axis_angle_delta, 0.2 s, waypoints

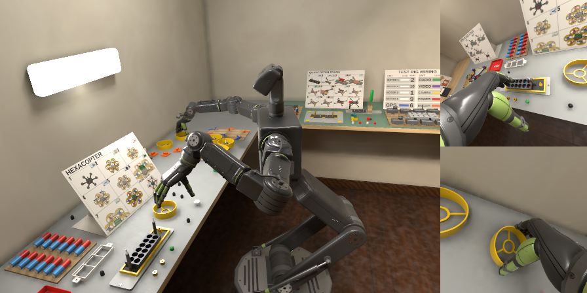R 584 -635 844, 1 1 -100, 77 -63 0, 96, tips 15 -8 124, 21 105 124, 4 101 126, -12 98 121, -27 98 106. L 402 398 1008, 0 -1 -100, -94 -35 1, 96, tips 15 12 123, 21 -106 124, 4 -106 125, -13 -107 122, -28 -104 102. Base. Camera 136 1319 1590, 10 -91 -39, -99 -7 -8

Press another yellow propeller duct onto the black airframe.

right position: 0.0 0.0 0.5; rotation: -0.12 0.97 0.19 0.1; gripper: 8.1; thumb: 0.1 2.8 0.3; index: -0.1 -1.7 0.5; middle: 0.1 -1.1 0.0; ring: 0.0 0.0 0.0; little: 0.0 0.1 0.0
left position: 0.0 0.0 0.0
base: 0.0 0.0 0.0
